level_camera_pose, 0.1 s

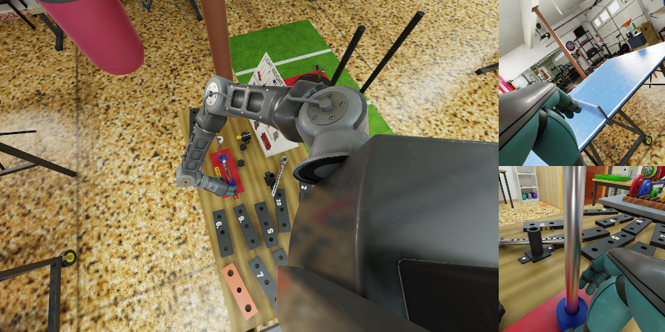R -97 844 250, 33 87 36, 76 -2 -65, 56, tips 15 11 124, 24 82 125, 6 83 125, -10 41 64. L -367 385 -367, -39 92 4, 92 39 -8, 96, tips 15 12 123, 21 -106 124, 4 -106 125, -13 -107 122. Base. Head -85 68. Camera 891, 0 93 38, 100 0 0
R476711313533587536576498435056t500500500i500500500m500500500r500500500 L408596158461592504592539492096t500500500i500500500m500500500r500500500 B500500500 E500500

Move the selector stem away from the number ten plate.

R472701309533587536576498435058t500499500i500501500m500501500r500500502
